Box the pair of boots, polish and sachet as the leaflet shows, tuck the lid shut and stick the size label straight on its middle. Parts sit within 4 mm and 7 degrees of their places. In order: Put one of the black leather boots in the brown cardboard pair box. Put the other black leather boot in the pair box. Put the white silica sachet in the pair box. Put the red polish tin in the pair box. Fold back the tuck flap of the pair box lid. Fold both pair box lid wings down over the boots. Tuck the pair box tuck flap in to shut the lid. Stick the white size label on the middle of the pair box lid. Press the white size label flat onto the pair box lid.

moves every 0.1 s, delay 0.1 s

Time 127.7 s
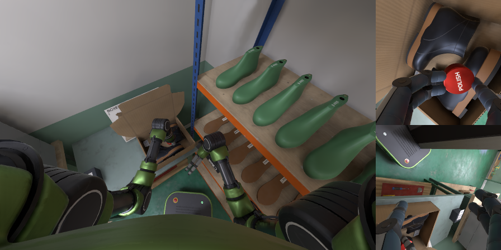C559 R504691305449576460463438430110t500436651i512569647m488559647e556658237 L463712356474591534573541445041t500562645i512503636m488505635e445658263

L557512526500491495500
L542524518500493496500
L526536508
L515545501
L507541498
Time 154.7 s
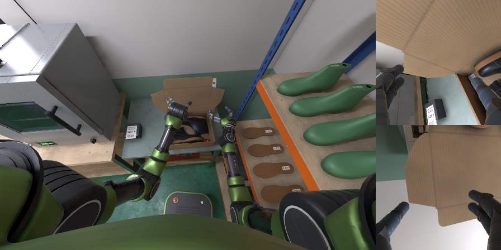C559 R548678390466516593406501466100t500441646i512558646m488558647e553658247 L478669390468549581558578476115t500566646i512435647m488434647e452655274

L516476515507516517500
L516475515507516517500
L515475514507516517500
L515475514507516517500
L515475515507516517500
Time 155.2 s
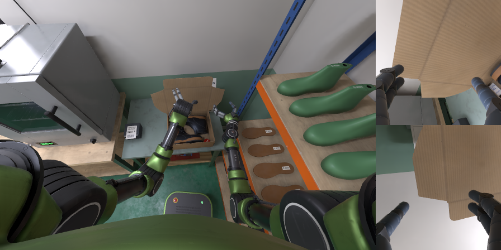C559 R554675397468509594405500468100t500441646i512558646m488558646e553658252 L484659397477534591532591474115t500566646i512435647m488434647e455654278

L515476515507515518500
L515477515506514517500
L511483510505510512500
L506490505503506507500
R499499499
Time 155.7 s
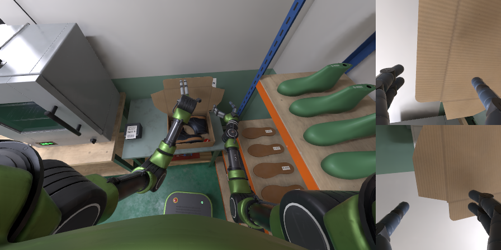C559 R554675397468509594405500468100t500441646i512558646m488558646e553658252 L491650404490522597504598478115t500566646i512435647m488434647e458652282

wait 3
L499499499
hold
R500499499 L498498499
hold
hold
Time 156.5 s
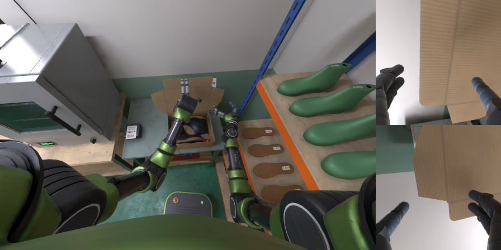C559 R554675397468509594405500468100t500441646i512558646m488558646e553658253 L492649404492520598501598480115t500566646i512435647m488434647e458652282

hold
hold
L498502515
L497505530
L496507542
L496510543
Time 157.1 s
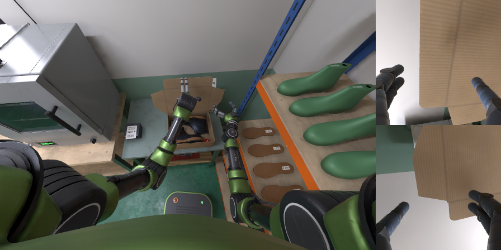C559 R554675397468509595405500468100t500441646i512558646m488558647e553658253 L491649408491520598501598480115t500566646i512435647m488434647e459651285

L496514532
L497517517
L499515498
L500510484
L501507475
